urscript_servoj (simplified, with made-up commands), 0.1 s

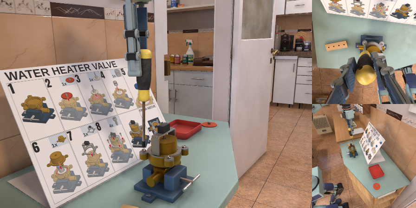R joints -15 28 22 64 -10 90 24, 508 258 1113, -1 0 -100, 19 -98 0, 33. Torso joints 284. Base. Camera 239 718 1157, 44 -87 -23, -90 -44 -3
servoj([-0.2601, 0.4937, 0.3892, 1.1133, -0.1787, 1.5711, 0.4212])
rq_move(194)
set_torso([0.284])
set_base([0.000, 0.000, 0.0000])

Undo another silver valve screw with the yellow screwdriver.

servoj([-0.2972, 0.4883, 0.3251, 1.1110, -0.1522, 1.5684, 0.9156])
rq_move(212)
set_base([0.000, 0.000, 0.0001])
